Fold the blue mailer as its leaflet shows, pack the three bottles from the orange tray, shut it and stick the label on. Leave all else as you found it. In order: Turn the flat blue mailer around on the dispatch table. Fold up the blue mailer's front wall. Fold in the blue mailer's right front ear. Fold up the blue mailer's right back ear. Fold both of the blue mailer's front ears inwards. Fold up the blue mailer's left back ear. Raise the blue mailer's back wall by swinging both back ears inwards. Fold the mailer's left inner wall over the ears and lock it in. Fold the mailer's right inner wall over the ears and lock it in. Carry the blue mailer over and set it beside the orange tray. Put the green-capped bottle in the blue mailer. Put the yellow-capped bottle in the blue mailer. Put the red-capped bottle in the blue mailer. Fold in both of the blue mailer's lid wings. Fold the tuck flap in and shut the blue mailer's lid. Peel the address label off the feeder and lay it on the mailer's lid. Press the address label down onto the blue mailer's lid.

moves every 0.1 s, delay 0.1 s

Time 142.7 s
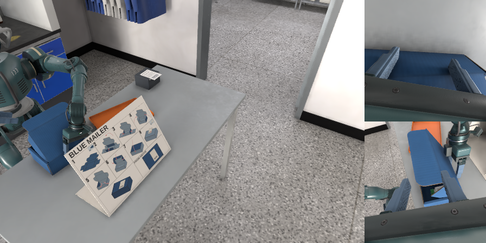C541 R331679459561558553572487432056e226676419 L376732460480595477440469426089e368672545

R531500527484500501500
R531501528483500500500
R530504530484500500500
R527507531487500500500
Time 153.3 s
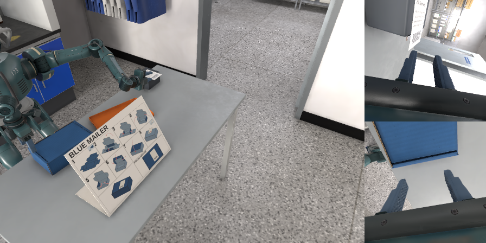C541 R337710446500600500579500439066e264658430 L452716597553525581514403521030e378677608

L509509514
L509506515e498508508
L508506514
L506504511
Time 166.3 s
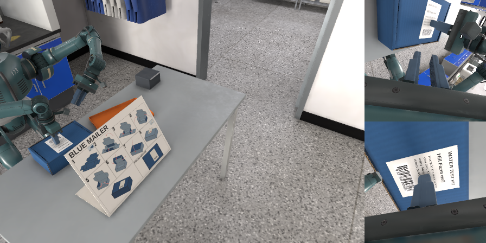C541 R354726467500600500576500435000e284664442 L371696503452564440461423450018e372658607

hold
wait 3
R501508500
R501511500
hold
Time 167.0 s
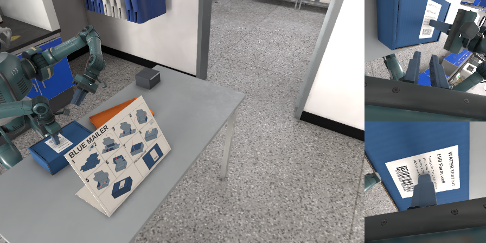C541 R354726467501600500576499435000e284664442 L370695503452564440461423450018e372658607

R500510500
R500502500
R500494500501500501540
R501492501500500500540
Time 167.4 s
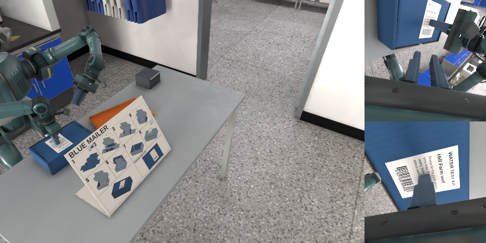C541 R355726467500600500576499435000e284664442 L371696503452564440461423450018e372658607

R501494502500500500540 L500499500500500499500
R501498501500500500540
R501500500500500500540
R501501501500500500540
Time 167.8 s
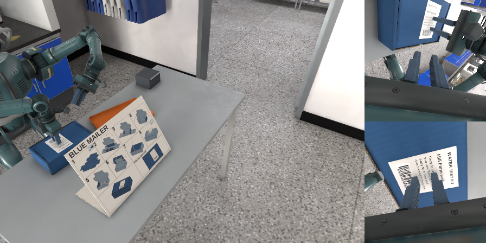C541 R355724467500600500576500435026e285663442 L371695503453564440460423450018e372658607

hold
hold
R500502500
R500507500
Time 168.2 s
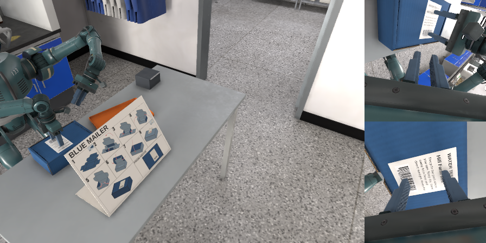C541 R355724467500600500576500435062e285663442 L371695503453564440460423450018e372658607

R500512500
R500511500
R500512500
R500513500
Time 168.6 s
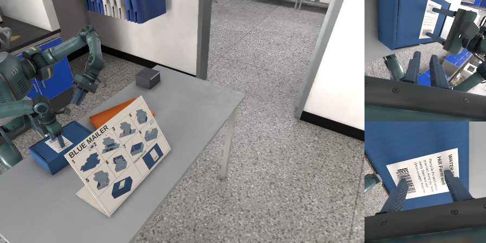C541 R355726468501600499576499435066e285664442 L370695503453564440460423450018e372657607

hold
hold
R499492499 L501501499500500501522
R496472498502498503474
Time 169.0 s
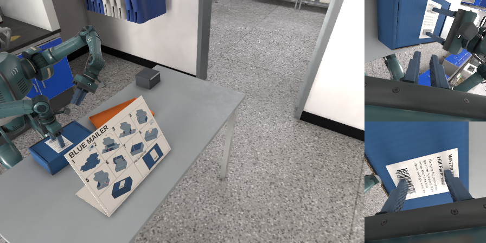C541 R355726467502600498576497435066e285664442 L370695503453564440460423450018e372658607

R487462491502494501500 L500500500500500500500
R476467483501490500500
R469476476500486501500e469488481
R466480473500484501500e465491480 L501500500
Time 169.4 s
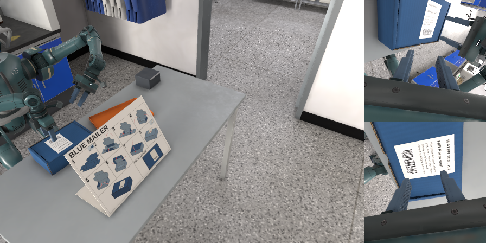C541 R350713463501600500581499442049e279659439 L371695503452564440461423450040e372658607

R463482471500483500500e462495479
R463482471500483500500
R463482471500484501500
R465483474500485501500
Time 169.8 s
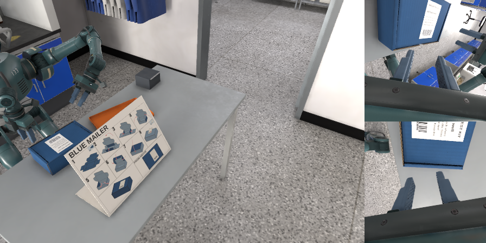C541 R334705451501600500593499464040e262656430 L371695503452564440461423450040e372658607

R478490484500490500500
R493497494
hold
hold
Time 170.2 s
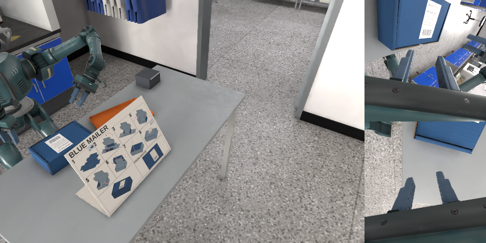C541 R324700444501600500598499478040e252657426 L371695503452564440461423450040e372658607

hold
hold
hold
hold
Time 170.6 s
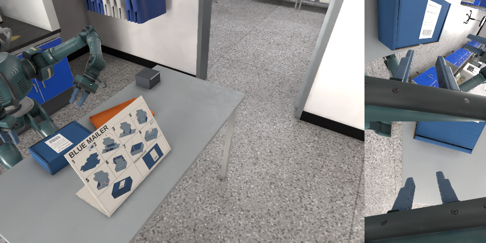C541 R324700444500600500598500478040e252657427 L371695503452564440461423450040e372658607

hold
hold
hold
hold
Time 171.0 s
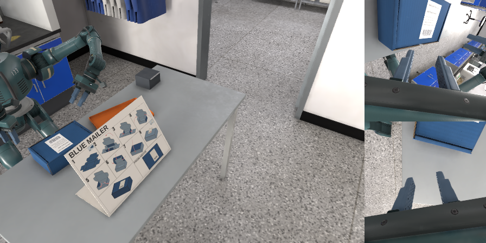C541 R324700444500600500598500478040e252657427 L371695503452564440461423450040e372658607

done
